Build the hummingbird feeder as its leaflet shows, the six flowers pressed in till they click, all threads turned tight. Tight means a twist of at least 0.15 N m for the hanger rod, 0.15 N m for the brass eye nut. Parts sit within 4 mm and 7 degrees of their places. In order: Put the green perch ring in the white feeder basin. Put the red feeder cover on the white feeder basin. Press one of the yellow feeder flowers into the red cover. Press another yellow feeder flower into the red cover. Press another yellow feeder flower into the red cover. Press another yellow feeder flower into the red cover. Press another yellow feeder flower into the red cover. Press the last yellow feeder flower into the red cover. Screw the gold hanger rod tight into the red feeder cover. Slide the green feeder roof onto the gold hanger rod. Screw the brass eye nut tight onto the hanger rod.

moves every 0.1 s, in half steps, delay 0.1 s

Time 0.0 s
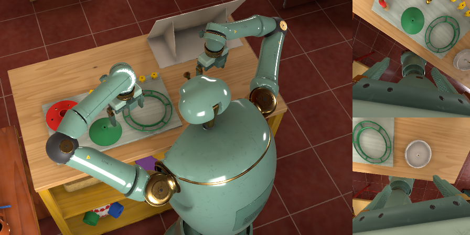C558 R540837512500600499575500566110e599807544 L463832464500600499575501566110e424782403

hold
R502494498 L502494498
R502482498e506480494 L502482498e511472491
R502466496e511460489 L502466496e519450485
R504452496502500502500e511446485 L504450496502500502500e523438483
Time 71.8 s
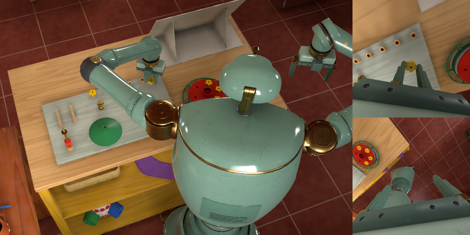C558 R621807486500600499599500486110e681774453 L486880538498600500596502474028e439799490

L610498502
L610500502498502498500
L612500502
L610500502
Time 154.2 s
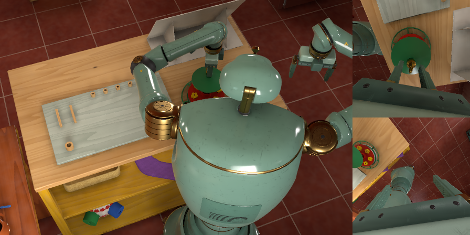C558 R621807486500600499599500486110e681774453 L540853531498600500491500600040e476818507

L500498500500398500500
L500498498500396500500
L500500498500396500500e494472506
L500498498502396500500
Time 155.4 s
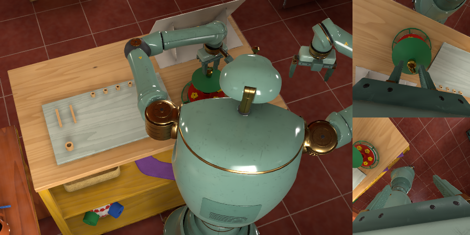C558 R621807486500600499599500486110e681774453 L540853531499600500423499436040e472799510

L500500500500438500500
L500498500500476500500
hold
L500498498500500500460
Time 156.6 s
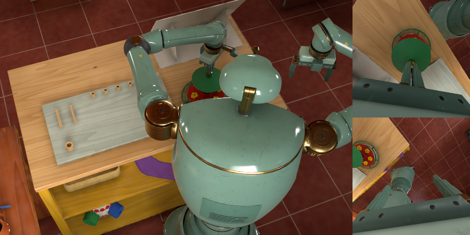C558 R621807486500600500599500486110e681774453 L540853531498600500437499422005e472798510

L500504500500602500500
L500504502500604500500
L500504502500604500500
L500504500500604500500e506540496
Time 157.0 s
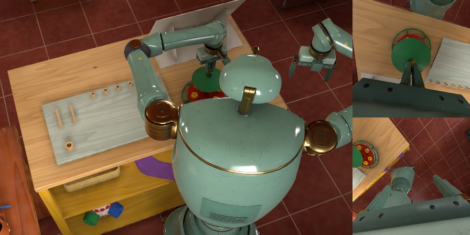C558 R621807486500600499599500486110e681774453 L540853531498600500402498482005e472804509

L500504500500606500500
L502504500500606500500
L502504498500604502500
L500504498500604502500
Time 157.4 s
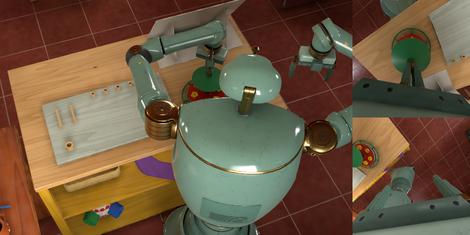C558 R621807486500600500599500486110e681774453 L540853531498600500416499554005e473811509

L500504498500604500500
L500504498500604500500e512540493
L500504496500606502500
L500504496500606502500
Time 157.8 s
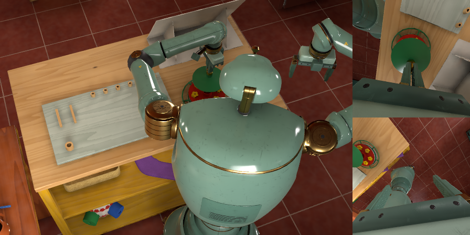C558 R621807486500600499599500486110e681774453 L540853531498600500475499597005e475818507

L500504496500604502500
L500504498500598502500e516534493
L502504498500564502500
hold
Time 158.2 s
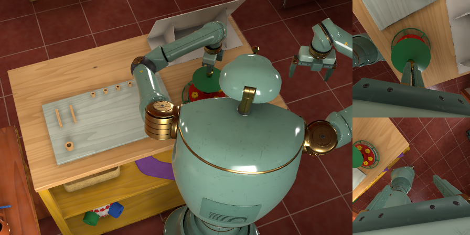C558 R621807486500600499599500486110e681774453 L540853531498600500543501590005e477823506

hold
hold
L500500500500500500500
hold
L500498498
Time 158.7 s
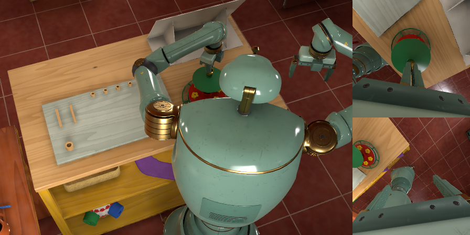C558 R621807486500600499599500486110e681774453 L540853531499600500547501588005e478823506

hold
L500498498500500500535
hold
hold
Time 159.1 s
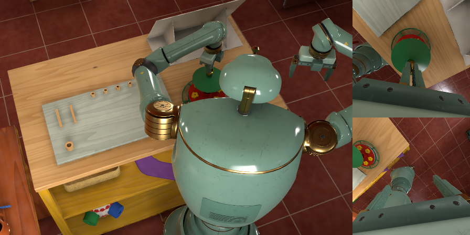C558 R621807486500600499599500486110e681774453 L540853531499600500547501588038e478823506

L500500500
L500500500500494500500
L500500498502482502500
L500498496502458502500
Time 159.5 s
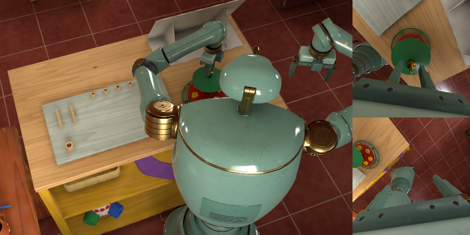C558 R621807486500600499599500486110e681774453 L540853531498600500542501591040e477823506

L500498498500424500500
L500498500500398498500
L500498500500388498500
L500498498500386498500e490470505
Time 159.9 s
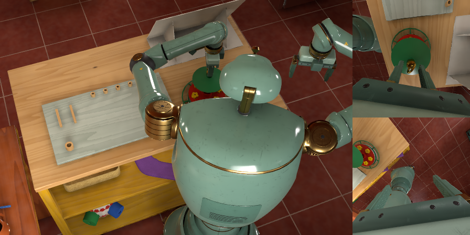C558 R621807486500600499599500486110e681774453 L540853531498600500478500598040e475816508

L500498498500386500500
L500500498500386500500
L500500500502386500500
L500500500502386498500
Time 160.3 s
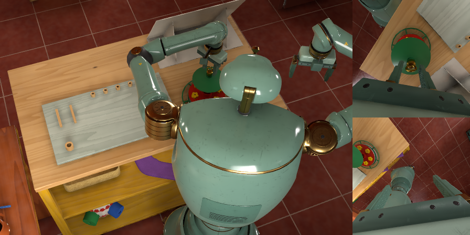C558 R621807486500600499599500486110e681774453 L540853531498600500413498550040e473809509

L500498498500386498500
L500498498500386498500
L500498498500386500500
L500498498500386500500e498474502
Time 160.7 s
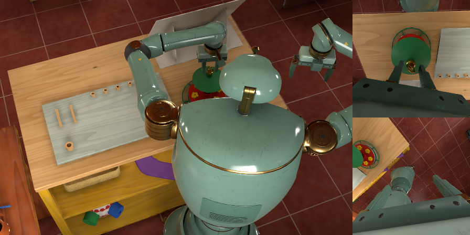C558 R621807486500600499599500486110e681774453 L540853531498600500405498469040e472801510

L500498500500386500500
L500500500500386500500
L500500498500386498500
L500498498500386498500
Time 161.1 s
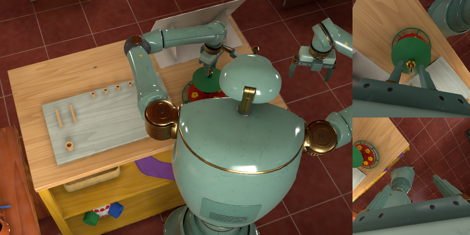C558 R621807486500600499599500486110e681774453 L540853531498600500468500405040e472796510

L500498498500386500500
L500498500500386500500
L500500500500386500500
L500500498500386500500
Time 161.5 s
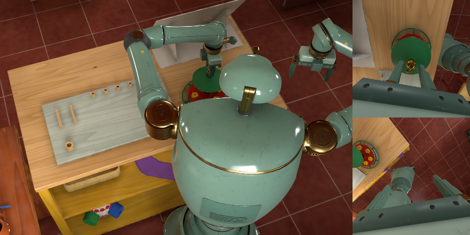C558 R621807486500600499599500486110e681774453 L540853531498600500539501408040e473788510

L500500498500386500500
L500498498500386498500
L500498498500386498500
L500498498500386500500
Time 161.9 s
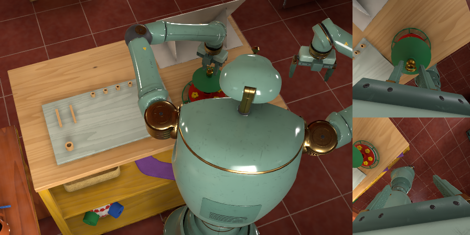C558 R621807486500600499599500486110e681774453 L540853531498600500594502466040e474781509

L500500498500386500500
L500500498500386500500
L498500498500386500500
L498498500500402500500
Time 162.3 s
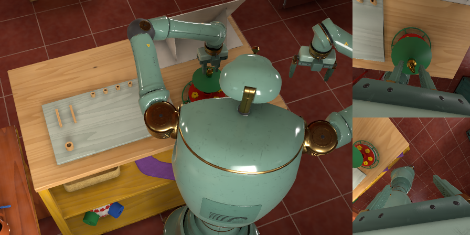C558 R621807486500600499599500486110e681774453 L540853531498600500589502546040e477774508

L500498500500446500500
L500498500500482500500
hold
L500500498500502500460
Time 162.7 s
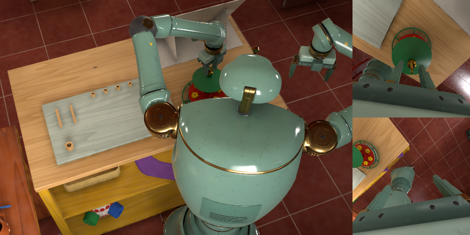C558 R621807486500600499599500486110e681774453 L540853531498600500574502567040e478772508

hold
hold
hold
L500498500
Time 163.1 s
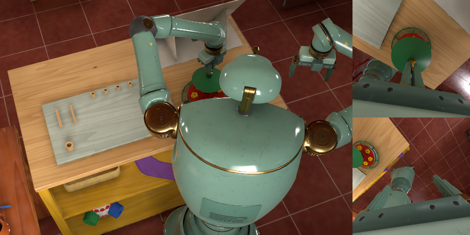C558 R621807486500600499599500486110e681774453 L540853531498600500575502566005e478772508

hold
L500500500500504500500
L500502500500520500500
L500504498500544500500
L500504500500574500500
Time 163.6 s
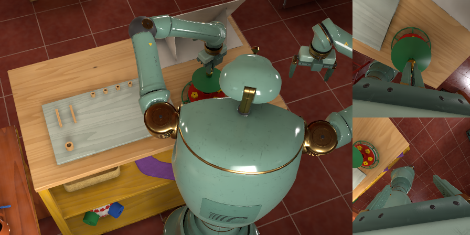C558 R621807486500600500599500486110e681774453 L540853531498600500584501554005e477773508

L500504500500596500500
L500504500500606500500
L500504500500610500500
L500504500500610500500
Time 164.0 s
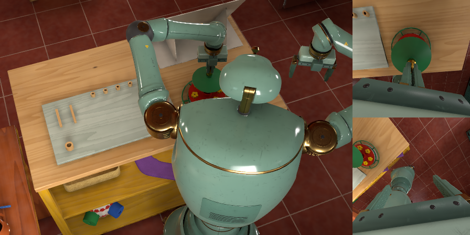C558 R621807486500600499599500486110e681774453 L540853531498600500599502485005e475780509

L500502500500608500500
L500502498500608500500
L500502498500610500500
L500502498500610500500
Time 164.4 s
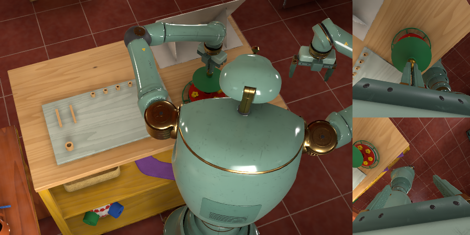C558 R621807486500600499599500486110e681774453 L540854531499600500559501419005e473787510

L500502498500608502500
L500502498500608502500
L500502498500608500500
L500502498500610500500
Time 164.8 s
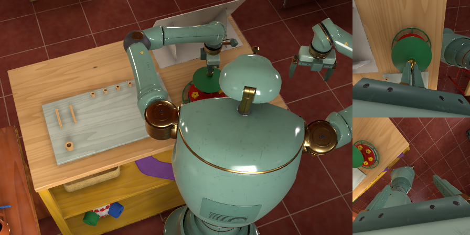C558 R621807486500600499599500486110e681774453 L540854531499600500486500401005e472793510

L500502498500610502500
L500502498500608502500
L500502498500608502500
L498502498500608500500
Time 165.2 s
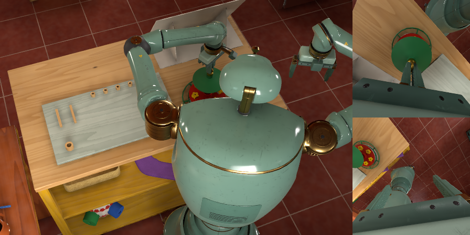C558 R621807486500600499599500486110e681774453 L540854531498600499415498448005e472799510

L498500498502610500500
L498500500502610502500e502540496
L498500500500608502500
L500500500500606500500
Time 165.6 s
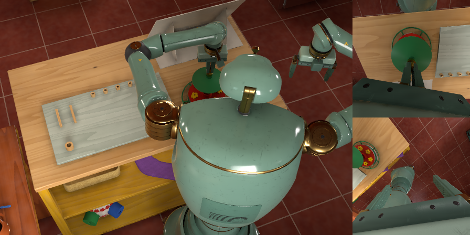C558 R621807486500600499599500486110e681774453 L540854531498600499401498514005e472807509

L500500500502608500500
L500500500500608500500
L498500500500608500500
L498500500500608500500
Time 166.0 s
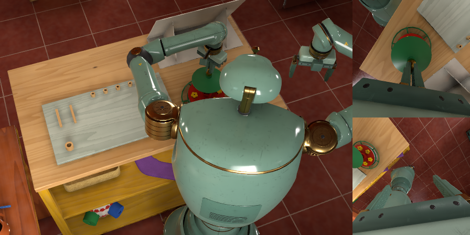C558 R621807486500600499599500486110e681774453 L540854531498600500439499579005e474813508

L500500498500608500500
L500500498502606500500e512538493
L500500500500606500500
L500500500500608502500
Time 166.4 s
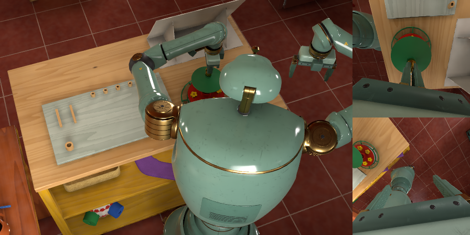C558 R621807486500600499599500486110e681774453 L540854531498600500512500599005e476820507

L500500498500592500500
L500500498500552500500
hold
hold
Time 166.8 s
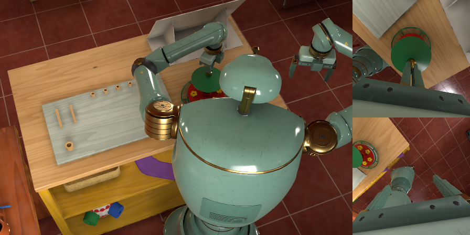C558 R621807486500600499599500486110e681774453 L540854531498600500552501585005e477823506

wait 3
L500500498
hold
hold
L500500498502500500535
hold
hold
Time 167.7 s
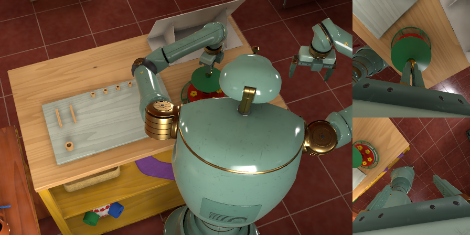C558 R621807486500600499599500486110e681774453 L540854531498600500552501585035e477823506

hold
L500498500500494500500
L500496500500480500500
L500494498500456500500
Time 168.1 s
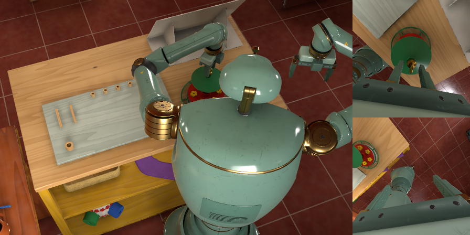C558 R621807486500600499599500486110e681774453 L540854531498600501549500587040e477822506

L500496498500424500500e494478506
L500498498500398500500
L500498500500388498500
L500498500500386498500
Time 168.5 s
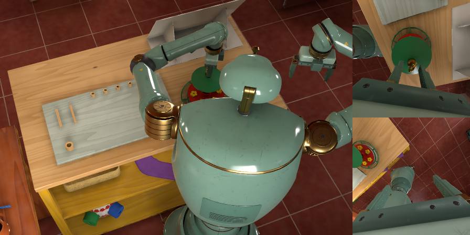C558 R621807486500600499599500486110e681774453 L540854531498600500483499598040e475816508

L500500500500386498500
L500500498500386500500
L500498498500386500500e492472504
L500498498500386500500
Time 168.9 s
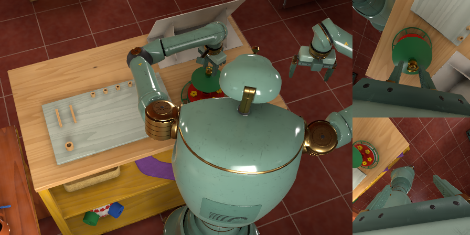C558 R621807486500600499599500486110e681774453 L540854531498600500422498562040e473809509

L500500498500386498500
L500498500500386500500
L500498498500386500500
L500498498500386500500
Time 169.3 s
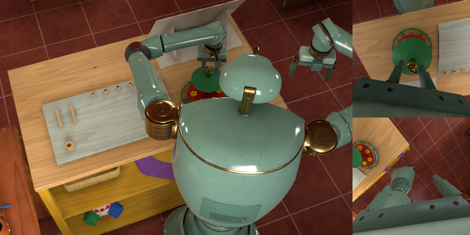C558 R621807486500600499599500486110e681774453 L540854531498600500403498474040e472802510

L500500498502386500500
L500500500500386500500
L500498498500386498500
L500498498500386498500
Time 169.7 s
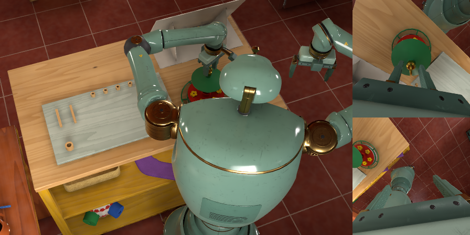C558 R621807486500600499599500486110e681774453 L540854531498600500445499417040e472795510

L500498498500386500500
L500500500500386500500
L500500500500386500500
L500500498500386500500
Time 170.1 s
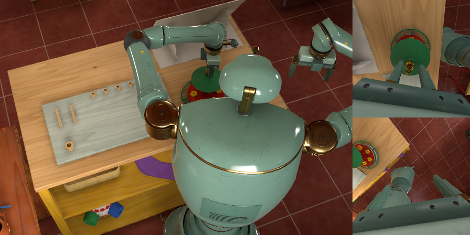C558 R621807486500600499599500486110e681774453 L540854531498600500524501403040e473788510

L500498498500386500500
L500498498500386500500
L500498498500386498500
L500500498500386498500
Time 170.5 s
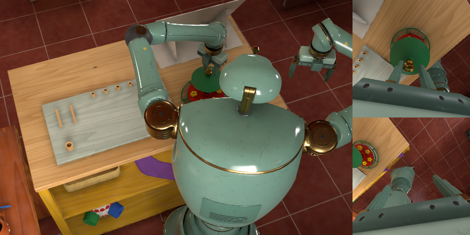C558 R621807486500600499599500486110e681774453 L540854531498600500588502452040e474781509

L500500498500386500500
L500498500500386500500
L500498500500386500500
L498500498500404500500
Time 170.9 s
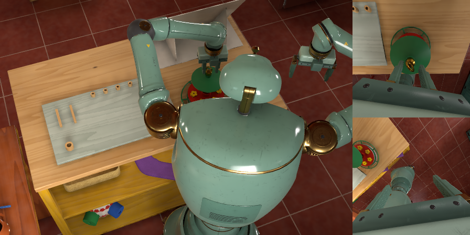C558 R621807486500600499599500486110e681774453 L540854531498600500591502542040e477773508

L498500498500446500500
hold
L500498500500498500500
L500498500500500500460
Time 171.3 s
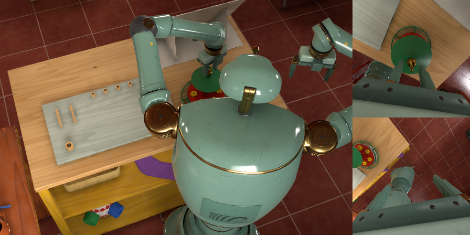C558 R621807486500600499599500486110e681774453 L540854531498600500578501562040e478771507

hold
hold
hold
L500500498500506500500
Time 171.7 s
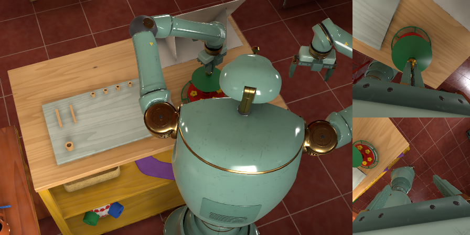C558 R621807486500600499599500486110e681774453 L540854531498600500578501563005e478771507

L500504498500520500500
L500506500500544500500
L500506500500578500500
L500506500500602500500
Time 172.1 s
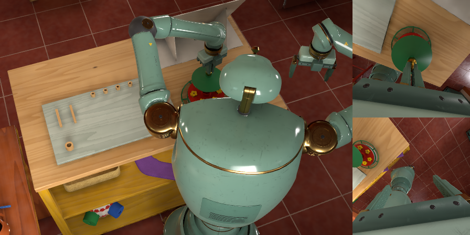C558 R621807486500600500599500486110e681774453 L540854531498600500590501544005e477774508

L500506500500614500500
L502506500500604500500
L502506500500576500500
L502506498500550500500
